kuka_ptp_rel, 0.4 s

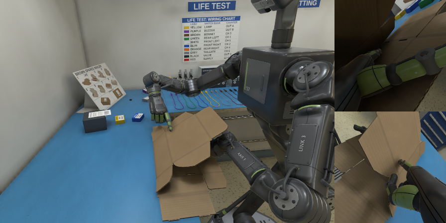R joints 50 35 -40 93 87 -96 -59, 451 -154 959, 2 -6 -100, -23 97 -6, 0, tips 34 78 90, 26 143 98, 6 38 67, -10 34 64, -20 35 61. L joints 37 39 -87 125 -17 -58 74, 367 7 852, 32 -23 -92, -80 45 -39, 96, tips 122 -1 31, 24 -142 99, 10 -153 103, -16 -144 98, -39 -123 85. Torso joints 464. Base. Camera 489 685 1365, -7 -92 -38, -99 10 -4

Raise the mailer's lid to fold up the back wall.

R: PTP_REL {A1 7.99, A2 -6.69, A3 -0.21, A4 -19.81, A5 0.96, A6 -2.23, A7 -10.29}
R: SET_thumb({thumb_x -1.4, thumb_y -0.2, thumb_z -0.6})
R: SET_index({index_x -1.9, index_y 8.3, index_z -9.4})
L: PTP_REL {A1 -0.04, A2 0.05, A3 0.00, A4 0.08, A5 -0.08, A6 -0.01, A7 0.02}
L: SET_index({index_x 12.9, index_y -5.3, index_z -6.7})
L: SET_middle({middle_x -16.3, middle_y -3.3, middle_z -4.7})
L: SET_ring({ring_x -4.1, ring_y -1.3, ring_z -1.1})
